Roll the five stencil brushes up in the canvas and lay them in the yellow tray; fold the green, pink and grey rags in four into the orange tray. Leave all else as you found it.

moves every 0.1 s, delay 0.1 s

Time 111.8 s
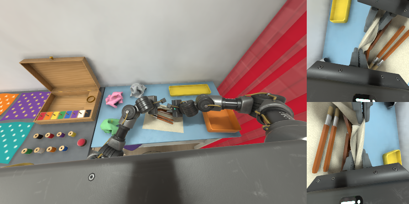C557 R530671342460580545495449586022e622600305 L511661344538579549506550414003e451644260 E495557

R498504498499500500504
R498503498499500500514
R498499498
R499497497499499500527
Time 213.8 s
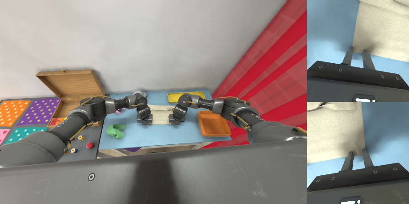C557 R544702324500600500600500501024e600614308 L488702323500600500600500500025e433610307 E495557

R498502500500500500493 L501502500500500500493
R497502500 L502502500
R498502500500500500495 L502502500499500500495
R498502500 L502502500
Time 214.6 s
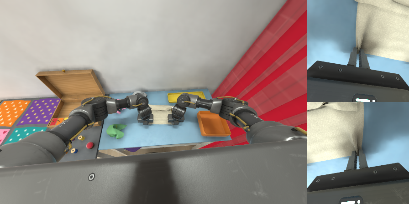C557 R543702324500600499600500501006e599614309 L489702323501600500600499500007e435610307 E495557

L502502500
R498502500 L502502500
R497502500 L503502500
hold
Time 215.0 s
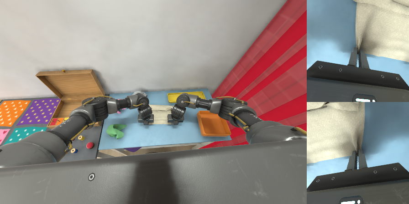C557 R542702324500600500600500501006e598614309 L490702323500600500600500500007e435610307 E495557

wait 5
R500501500
R499500499 L501500499
R499497498 L501497497
R499493495500501501500e503494504 L501494495
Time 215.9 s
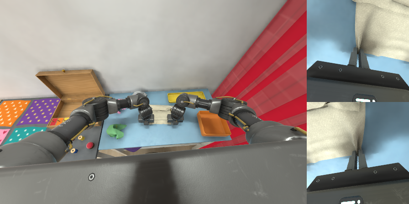C557 R541702323500600500600500501006e598614309 L490702323500600500600500500007e436610307 E495557

R500492491e505490506 L501493491500499500500
R501494486 L500494487
R501496484 L500496484
R501497483e503498500 L500497483
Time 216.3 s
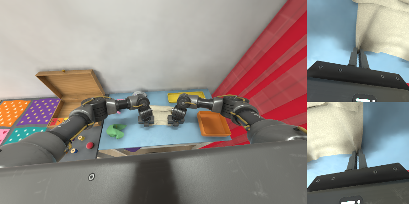C557 R541699319499600500600501500006e599612310 L491699319501600500600499501007e435611306 E495557

R501498483e502494504 L501497482
R500497484e501496503 L501497483e500499501
R500498485 L500498485e501496503
R500498487 L501498488e501496503
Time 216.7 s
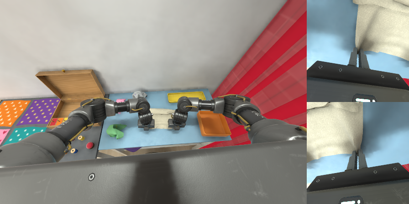C557 R542698312499600500600501501006e600611310 L491698311500600500600500501007e433612305 E495557

R501499491 L501498491499500500500
R501499495 L500499495
hold
hold
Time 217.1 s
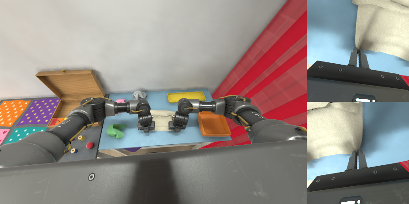C557 R542697309499600500600501501006e601611310 L491697308500600500600500501007e433611306 E495557

L500500499
hold
hold
R499499500 L500499501
R499497502e498493507 L500497503
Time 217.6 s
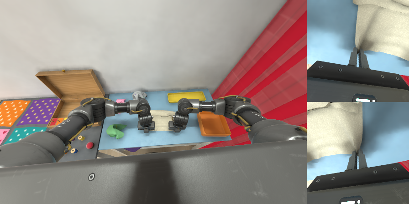C557 R542697309499600500600501501006e601611310 L491697308500600499600500501007e433611306 E495557

R499492506e497486512 L499492506e501489508
R499488510e497484513 L499487510e502481513
R498484514e497481515 L499483515501500500500e501479514
R499481517e496477517 L499481518e501478513
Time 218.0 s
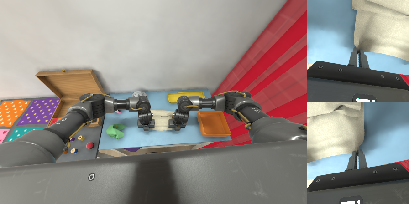C557 R542694312499600500600501501006e600607313 L491693312500600500600500501007e434607309 E495557

R499480519501501500500e496474518 L498480520501501500500e502475514
R498480520502501500500e496474517 L498481522502501501500e501477512
R498482521502501500500e497478513 L498482523502501501500e501482509
R499483522502501500500 L499483524502501500500e500485507
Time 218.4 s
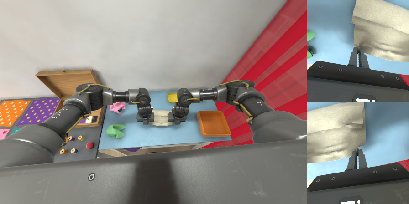C557 R541685320499600502600501500006e599597321 L490685320500600502600500500007e434597315 E495557

R499487524502501500500 L499487525502501500500e500486506
R499490526502501500500 L498490526502501500500
R498492527502501500500 L498492527502501500500
R498494526502501500500 L498495527502501500500
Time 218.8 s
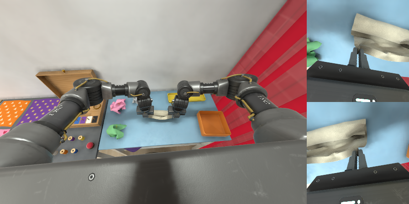C557 R540680331499600505600501498006e598591324 L489680331500600505600500498007e434592317 E495557

R498499526502501500500 L499498528503501500500
R499503526503501500500 L499502528503501500500
R498506527503501500500 L498505529502501501500
R498508527503501501500 L497508528502501501500
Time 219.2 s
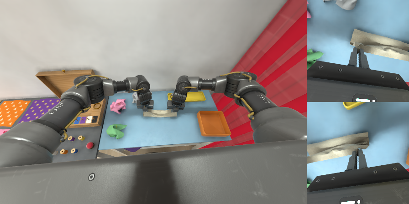C557 R540680342499600508600501496006e596589325 L489680343500600508600501497007e436589318 E495557

R498512525 L499511526503501500500
R499515522502500500500 L498515524503501500500
R499518520503500500500 L498517521503500500500
R499520519503500500500 L499519519
